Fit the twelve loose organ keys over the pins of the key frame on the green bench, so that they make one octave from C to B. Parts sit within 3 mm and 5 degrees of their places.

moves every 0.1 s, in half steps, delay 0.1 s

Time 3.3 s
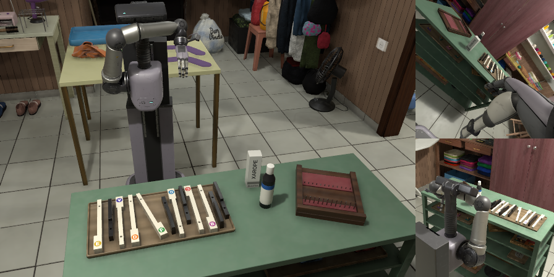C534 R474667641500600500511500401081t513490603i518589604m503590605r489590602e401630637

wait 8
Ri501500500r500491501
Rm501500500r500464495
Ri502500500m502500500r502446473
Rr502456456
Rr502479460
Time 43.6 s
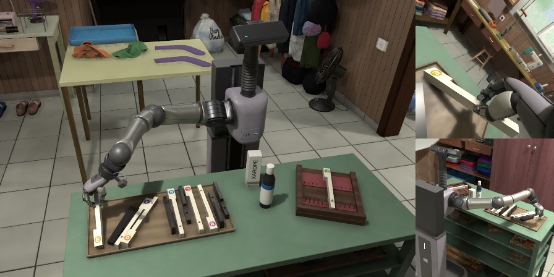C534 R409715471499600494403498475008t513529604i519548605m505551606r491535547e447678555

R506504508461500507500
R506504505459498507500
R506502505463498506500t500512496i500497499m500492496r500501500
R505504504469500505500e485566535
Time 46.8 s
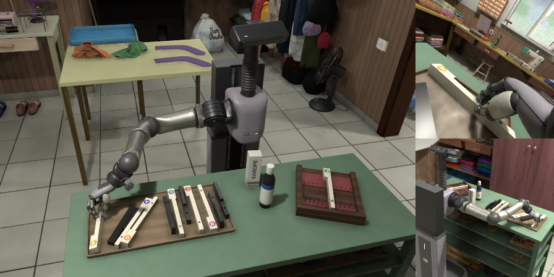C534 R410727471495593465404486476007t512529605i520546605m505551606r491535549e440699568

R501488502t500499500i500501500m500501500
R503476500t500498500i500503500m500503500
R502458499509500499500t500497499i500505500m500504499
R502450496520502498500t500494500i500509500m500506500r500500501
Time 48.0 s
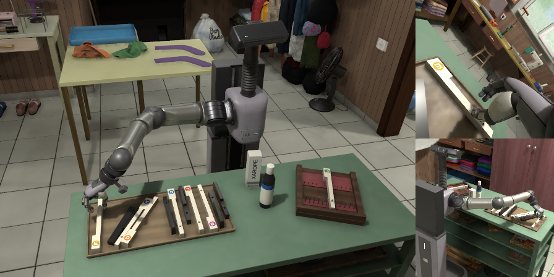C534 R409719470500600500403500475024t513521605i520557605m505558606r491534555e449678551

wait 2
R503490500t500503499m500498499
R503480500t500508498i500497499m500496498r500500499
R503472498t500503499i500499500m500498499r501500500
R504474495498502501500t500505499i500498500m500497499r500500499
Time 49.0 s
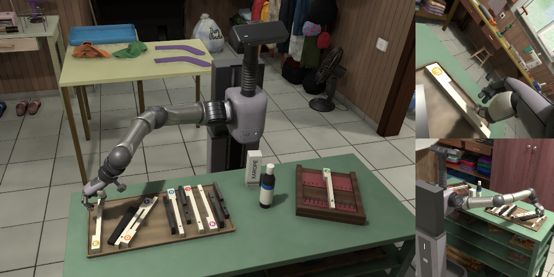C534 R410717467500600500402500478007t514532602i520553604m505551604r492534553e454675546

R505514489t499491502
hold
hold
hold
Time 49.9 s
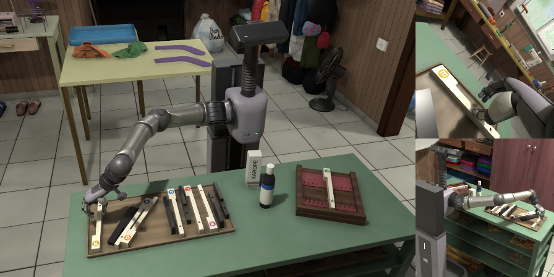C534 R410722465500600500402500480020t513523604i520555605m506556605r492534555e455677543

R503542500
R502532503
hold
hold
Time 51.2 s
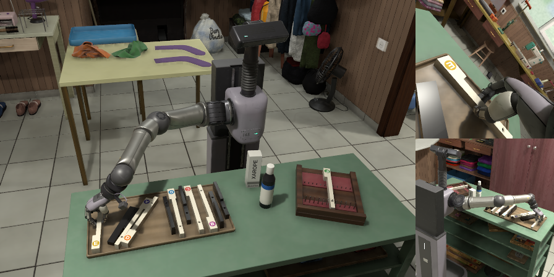C534 R410729465500600500402500480013t513525604i520550605m506550606r492534555e454679543

Rt500506498i500499499m499498498
Rt501513496i499496498m500494497r500500498
Rt502517495i499494498m499493497
Rt502515495r500500498
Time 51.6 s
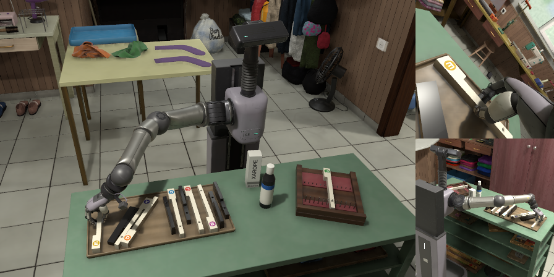C534 R410730465500600500402500480010t513527604i520550605m505550605r492534554e454679543

R501492502t501514496r500500498
R501482502t501513496i499493498r500500498
R501462502m500493497r500500498
R503438500r500500498
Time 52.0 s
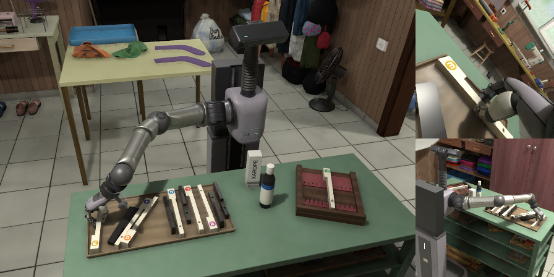C534 R410727465500600500402500480010t513528604i520550605m505550605r492534551e455678543

R504426502
R504426502r500500498
R502442503
R501464502
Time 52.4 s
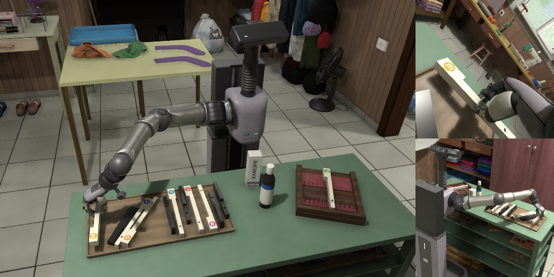C534 R411717465500600500402500480010t513528604i520550605m505550605r492534549e456674543

Ri499493497r500501498
hold
hold
hold
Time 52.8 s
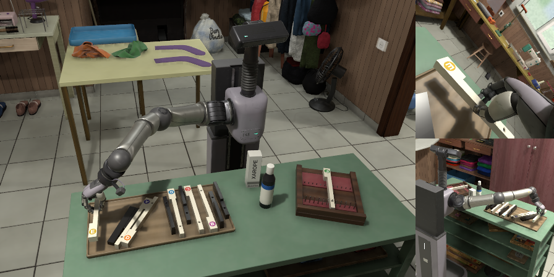C534 R410715465500600500402500480010t513527604i520550605m505550605r492535548e456674543

R517490503r500501499
R536482502500496500500e489498515
R567476502500490500500
R598474500500484500500
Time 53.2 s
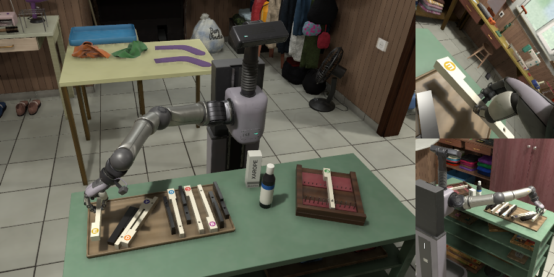C534 R415713465500600501402500478010t513527604i520550605m505550605r492536547e455673545

R630474497498474501500
R654474497498466501500
R669476497500458500500
R674476498500452500500e498488511
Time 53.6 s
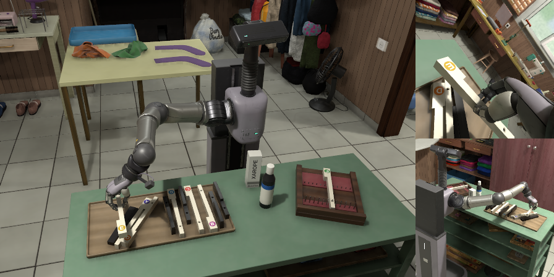C534 R437710464499600500407499462010t513527604i520550605m505550605r492536547e452671549

R676478497500448500500e506486501
R677478496500444500500e513482494
R679480495500442500500e523474484
R680482496502442499500e530470479
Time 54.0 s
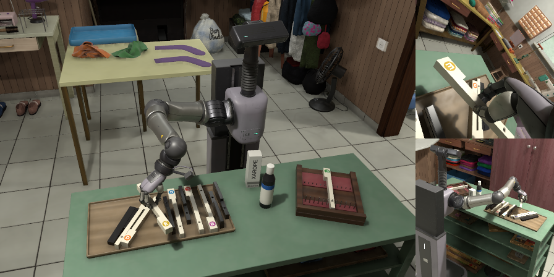C534 R465706463499600500423499437010t513527604i520550605m505550605r492536547e454668549

R679482497502442499500e536468475
R678482500502442499500e543466470
R679482502500440500500e549466468
R679482505500440500500e553468468
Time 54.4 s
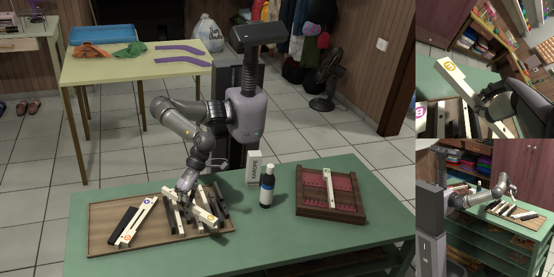C534 R494704463499600500447499415010t513527604i520550605m505550605r492536547e461662544

R678484507499438498500e556470466
R678484510499438498500e561472465
R677486513499436498500e564476465
R678488517500434500500e568482465
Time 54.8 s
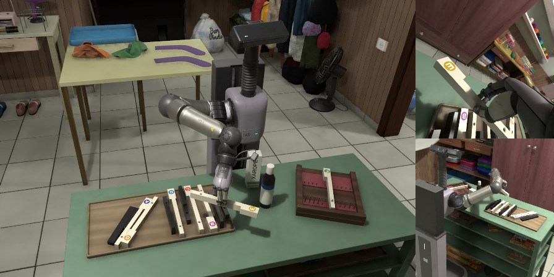C534 R522701464499600499479499402010t513527604i520550605m505550605r492536547e471657539

R676490526500432500500e568486465
R675492531500430500500e571490465
R674496540499428498500e569496466
R671500546499426498500e572500467
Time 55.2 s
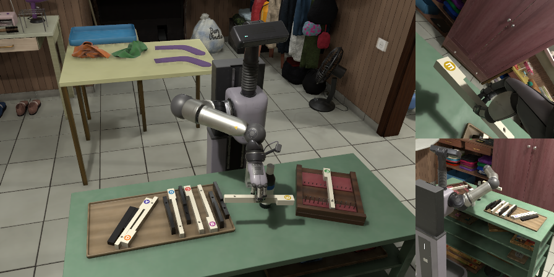C534 R550700469499600499517499402010t513527604i520550605m505550605r492536547e482655533

R670504555499424498500e573506469
R666510563499424498500e576512469
R662516572499422498500e576518469
R657520578499422498500e579524470
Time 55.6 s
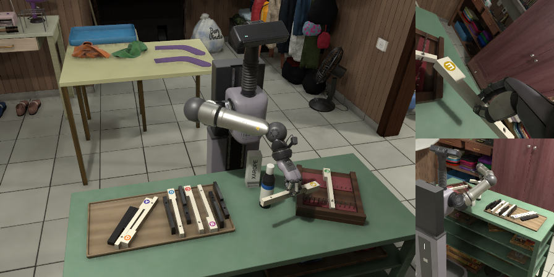C534 R577702478500600498556499417010t513527604i520550605m505550605r492536547e495656528

R653524586499422498500e583530472
R649528591499422498500e587536474
R644534595499426498500e592540478
R636538598499430498500e593542484
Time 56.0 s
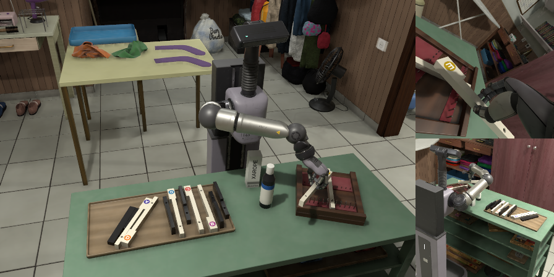C534 R601706492500600498586499449010t513527604i520550605m505550605r492536547e508662524

R623540592499442498500e592542489
R604540583500454497500
R576536564502470499500
R550530543500482500500
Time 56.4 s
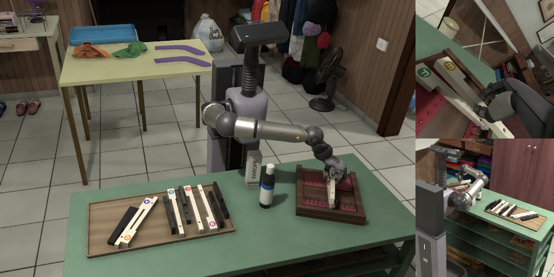C534 R619713505501600498597498475010t513527604i520550605m505550605r492536547e522668523

R527518525
hold
hold
hold
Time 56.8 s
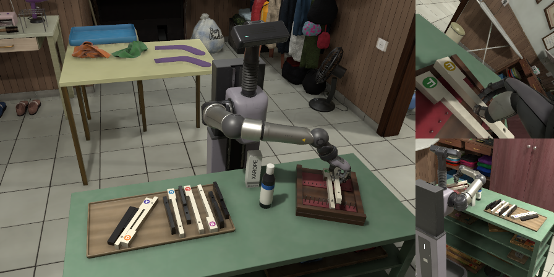C534 R622716508501600498598498479010t513527604i520550605m505550605r492536547e525669523

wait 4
R500498503
hold
hold
hold
R498500501
R499502498494500502500
R499506498492500503500
R502508499
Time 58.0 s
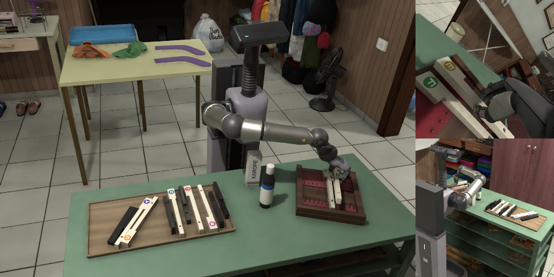C534 R622716508501600497598498479010t513527604i520550605m505550605r492536547e525668523

R501512502
R501514502
R500514503
R500514503
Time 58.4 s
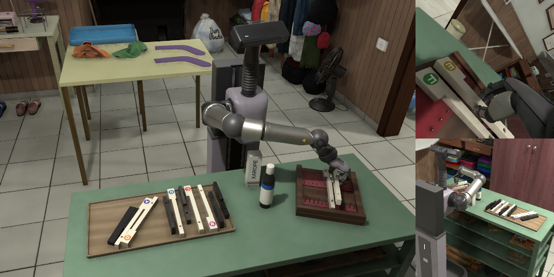C534 R622718508500600495598499479010t513527604i520550605m505550605r492536547e526668523

R500512503
R500512503499498498500
R498510501499496498500
R497510502
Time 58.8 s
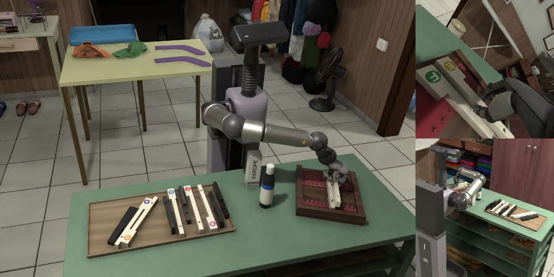C534 R622721508501600495598498479010t513527604i520550605m505550605r492536547e525669523

R497506502500496500500
hold
hold
hold
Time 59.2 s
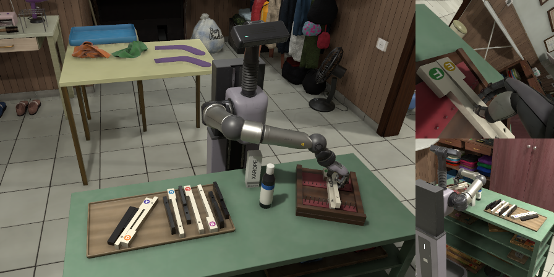C534 R622722508501600494598498481010t513527604i520550605m505550605r492536547e525670523

hold
R501500502t500507498i499496499m500497499
R501498502t501500500i500499500m500499500
R501484502t500499500i500502500m500502500
R497464500500502500500t500497500i500503500m500503500
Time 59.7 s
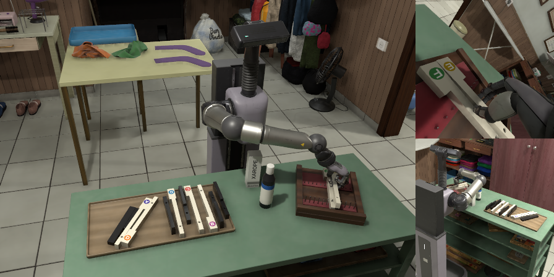C534 R622722508501600495598498481012t513526604i520551605m505550605r492536547e525670523

R482440488500504500500e482482503
R462426473500510500500e465474502
R427428448500526500500i500501500m500502500r500499503e438466502
R398438427500544500500i500501500r500498505e419460506
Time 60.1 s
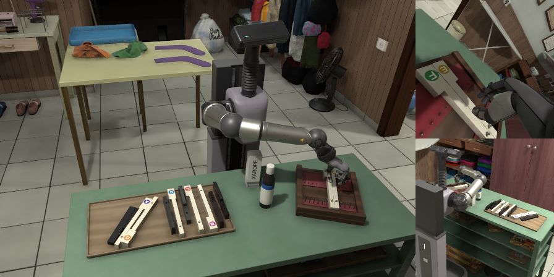C534 R618713505501600494598498478017t513524604i520553605m505553605r492536547e520666523

R376450413500564500500i500501500r500498506e409454512
R364458407501578502500r500499505e409452520
R357464407503590500500r500500504e416452527
R354470409502596499500e426456530
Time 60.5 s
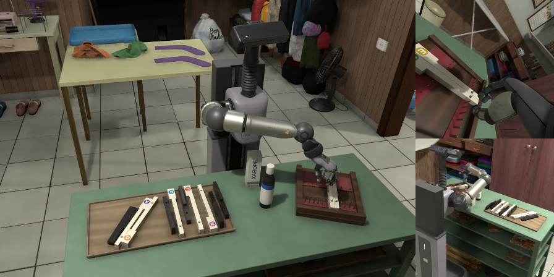C534 R599705491499600495584498446018t513524604i520554605m505555605r492534553e506658525

R350476414502602499500e434462531
R345480421500604500500r500500501e443468530
R340488428500608500500e449474528
R336492436500610500500e454480525
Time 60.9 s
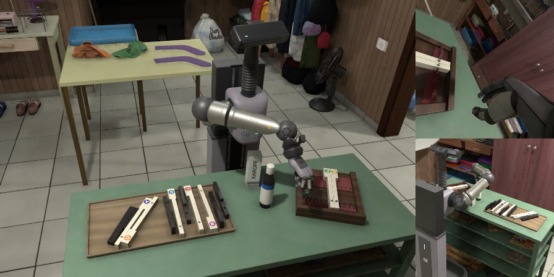C534 R574701477497600498542499409018t513524604i520554605m505555605r492534555e495653530

R334500447499610498500e457484523
R331504457499610498500e460490520
R327512469500608500500e461494517
R327516479500606500500e460500516
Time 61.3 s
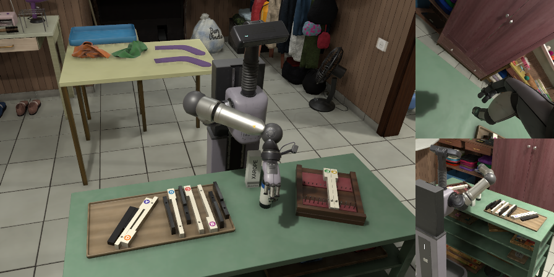C534 R547702468498600500482499402018t513524604i520554605m505555605r492534555e488651534

R327520489500604500500e459506514
R325522497500602500500e456510514
R324524503498600501500e453516513
R325526507498596501500e452520512
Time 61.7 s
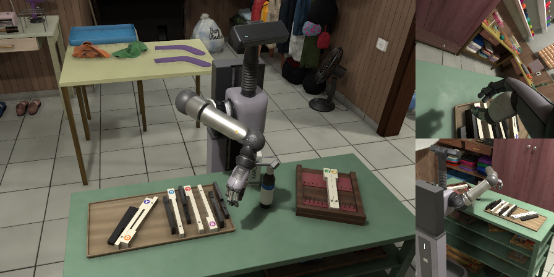C534 R519705465499600501431500427018t513524604i520554605m505555605r492534555e481652536

R327526511498594501500e454524510
R328526512500592500500e455526509
R328528515500590500500e457530508
R328528515500586500500e460532506
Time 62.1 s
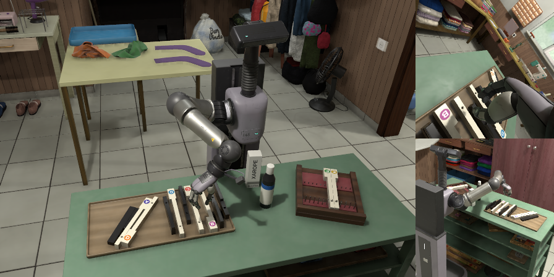C534 R491709466500600501404500472018t513524604i520555605m505555605r492534555e473657537

R328528515498580501500e464536501
R332528515498574501500e470536499
R345528513500562503500e476538497
R366526511500550503500
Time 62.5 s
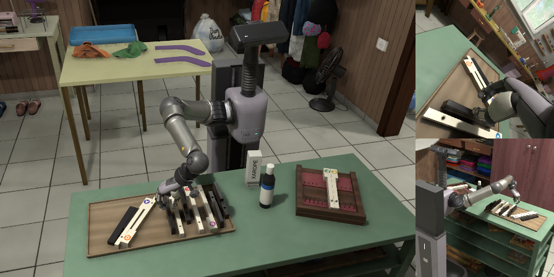C534 R463714468501600500401501516018t513524604i520555605m505555605r492534555e468662538

R401524508498532501500
R431520506498518501500
R463512504
hold
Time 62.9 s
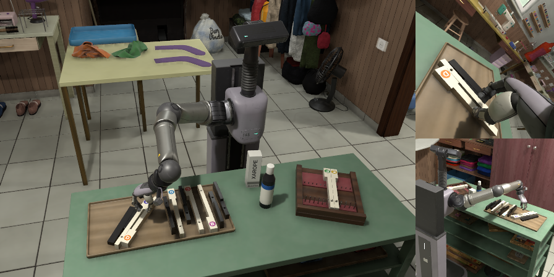C534 R447718469500600500406500534018t513524604i520555605m505555605r492534555e466666537

hold
hold
hold
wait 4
R506514505502500499500t500504500i500495500m500495500
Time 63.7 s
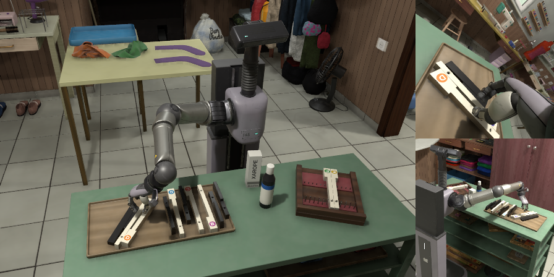C534 R446719469500600500406500534018t513524604i520555605m505555605r492534555e466666537

R507530510
R507540510i500495500m500495500
R506540508t500503500i500495500m500495500
R503530505t500503500i500495500m500495500
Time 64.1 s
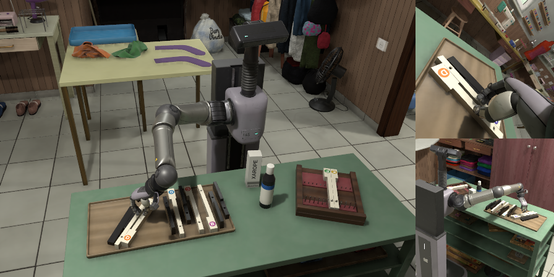C534 R446724470500600500406500534009t513528604i520549605m505549605r492534555e465668537

R504520502t500503500i500495500m500495500
R509512499t500504500i500494500m500495500
R517504496m500496500
R523504494t500504501
